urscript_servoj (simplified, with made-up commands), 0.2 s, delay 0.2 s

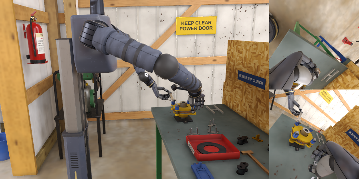R joints 68 26 -101 80 97 -20 -30, 542 22 127, 7 19 -98, 33 92 21, 17, tips 15 31 125, 21 63 126, 4 63 125, -12 63 122, -28 65 110. L joints 67 77 -128 104 -35 -28 -56, 461 434 111, 99 -10 -12, 12 -5 99, 0, tips 17 -41 123, 20 -52 124, 2 -55 126, -13 -52 123, -27 -76 110. Torso joints 924. Base. Camera 254 -1214 553, -3 97 -24, 100 2 -3
right: servoj([1.1802, 0.4509, -1.7653, 1.3922, 1.6887, -0.3474, -0.5198])
right: rq_move(209)
right: set_thumb([0.015, 0.031, 0.125])
right: set_index([0.021, 0.063, 0.126])
right: set_middle([0.004, 0.063, 0.125])
right: set_ring([-0.012, 0.063, 0.122])
right: set_little([-0.028, 0.065, 0.110])
left: servoj([1.1683, 1.3391, -2.2280, 1.8131, -0.6179, -0.4954, -0.9815])
left: rq_move(255)
left: set_thumb([0.017, -0.041, 0.123])
left: set_index([0.020, -0.052, 0.124])
left: set_middle([0.002, -0.055, 0.126])
left: set_ring([-0.013, -0.052, 0.123])
left: set_little([-0.027, -0.076, 0.110])
set_torso([0.924])
set_base([0.000, 0.000, 0.0000])

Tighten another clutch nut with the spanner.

right: servoj([1.1732, 0.4476, -1.7547, 1.3792, 1.7056, -0.3560, -0.5431])
right: rq_move(210)
right: set_thumb([0.015, 0.031, 0.124])
right: set_ring([-0.012, 0.064, 0.121])
left: servoj([1.1552, 1.3231, -2.1690, 1.7544, -0.6350, -0.3990, -0.9922])
left: set_thumb([0.019, -0.068, 0.110])
left: set_index([0.020, -0.039, 0.119])
left: set_middle([0.004, -0.044, 0.120])
left: set_ring([-0.012, -0.045, 0.120])
set_base([0.000, 0.000, -0.0003])
